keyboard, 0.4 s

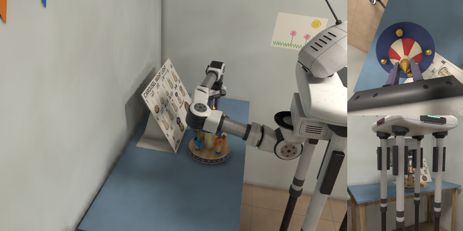R 224 840 1494, 0 100 0, -85 0 -52, 28. Base. Camera 1912, 1 51 86, 100 -3 0

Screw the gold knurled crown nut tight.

> f1 e23 x28
